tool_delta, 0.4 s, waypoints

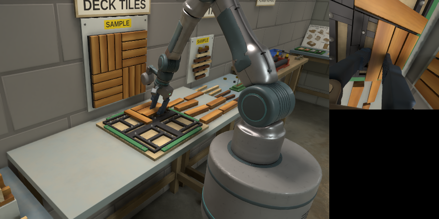R -24 536 1136, -23 95 20, -72 -31 63, 34. Base. Camera 582, 2 43 90, 100 -5 0

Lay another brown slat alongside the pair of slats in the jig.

R501498501501500500515 B500500500
